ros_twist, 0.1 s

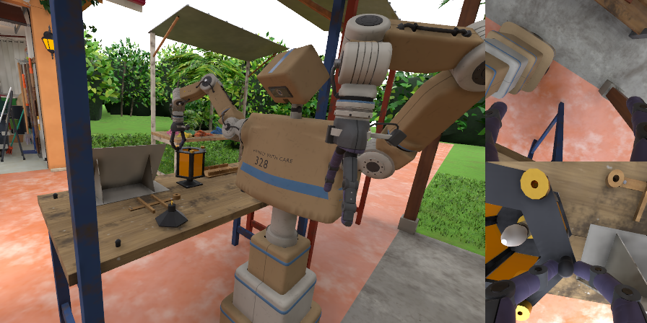R 31 -736 242, -2 -1 -100, 99 15 -2, 13, tips 0 -16 146, 0 14 146. L 315 284 359, 0 0 -100, 82 57 0, 126, tips 0 75 146, 0 -74 147. Base. Camera 735 425 515, -72 -66 -24, -69 72 9

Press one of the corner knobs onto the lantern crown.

right_twist: {linear: {x: 0.000, y: 0.000, z: 0.000}, angular: {x: 0.00, y: 0.00, z: 0.00}}
right_gripper: {position: 0.020}
right_thumb: {thumb_x: 0.000, thumb_y: -0.028, thumb_z: 0.003}
right_index: {index_x: 0.000, index_y: 0.031, index_z: 0.004}
left_twist: {linear: {x: 0.000, y: 0.000, z: 0.000}, angular: {x: 0.00, y: 0.00, z: 0.00}}
left_gripper: {position: 0.126}
left_thumb: {thumb_x: 0.000, thumb_y: 0.000, thumb_z: 0.000}
left_index: {index_x: 0.000, index_y: 0.000, index_z: 0.000}
cmd_vel: {linear: {x: 0.000, y: 0.000}, angular: {z: 0.00}}
